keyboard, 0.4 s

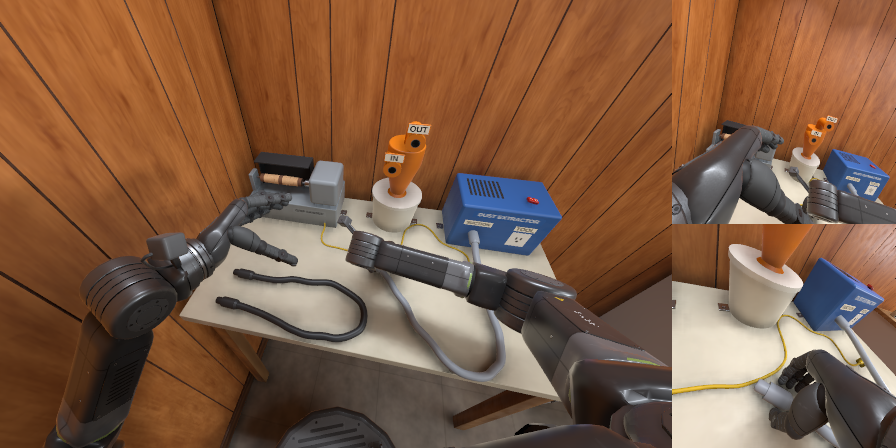R 125 623 434, -8 99 13, 84 0 54, 35, tips 15 22 124, 21 71 125, 4 73 125, -12 74 121, -27 77 109. L -83 320 300, 82 48 30, 18 28 -94, 96, tips 15 12 123, 21 -106 124, 4 -106 125, -13 -107 122, -28 -104 102. Base. Head -9 46. Camera 1463, 0 72 69, 100 0 0

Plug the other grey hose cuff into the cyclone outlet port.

R> z4 thumb 0 -15 4 index 1 10 1 middle 0 5 1
